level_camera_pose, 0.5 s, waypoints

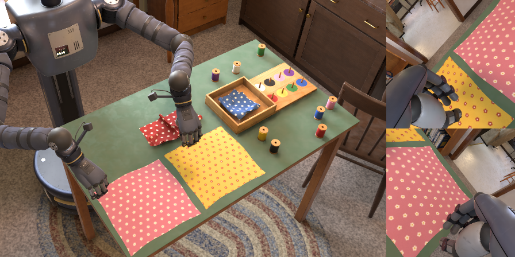R -260 1214 790, 0 100 0, 85 0 -52, 12, tips 15 33 124, 21 60 126, 4 60 126, -13 61 121, -28 63 110. L 20 1200 988, 0 100 -1, -35 1 94, 12, tips 15 -33 125, 21 -60 125, 4 -60 125, -13 -61 121, -28 -63 109. Base. Camera 1310, 3 75 66, 100 -4 0
R435804447500600500585500448012t500500500i500500500m500500500r500500500l500500500 L505800497500600499465501594012t500500500i500500500m500500500r500500500l500500500 B500500500

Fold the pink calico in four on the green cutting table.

R443816451500600500583500445012 L485814481500600499472500596011t500500499m500499501
